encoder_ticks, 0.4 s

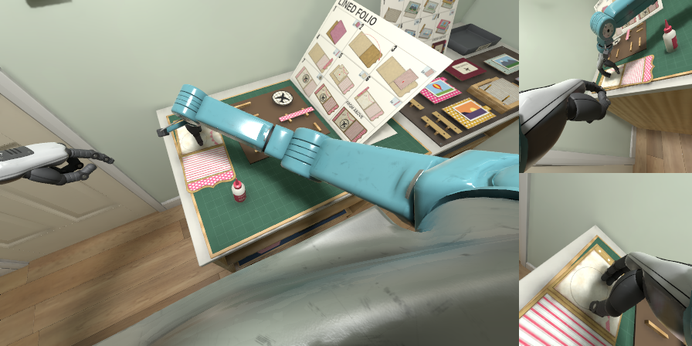R joints 55 -1 -48 66 8 -76 47, 614 -21 31, -3 1 -100, 100 -4 -3, 46, tips 15 16 124, 21 77 125, 4 77 125. L joints 71 69 -67 116 84 -53 -5, 472 237 157, 3 -3 -100, -64 76 -4, 0, tips 32 -78 94, 29 -110 121, 5 -40 64. Torso joints 294. Base. Camera 135 -28 532, 46 -21 -86, -41 -91 0
2679,2040,1502,2796,2144,1188,2583,46,15,16,124,21,77,125,4,77,125,2856,2828,1287,3369,3003,1445,1986,0,32,-78,94,29,-110,121,5,-40,64,294,0,0,2048

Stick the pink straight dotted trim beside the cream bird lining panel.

2664,2164,1537,2969,2214,1109,2539,40,15,20,124,21,75,126,4,75,125,2858,2828,1288,3370,3005,1443,1986,0,32,-78,94,29,-110,121,5,-40,64,292,0,0,2048
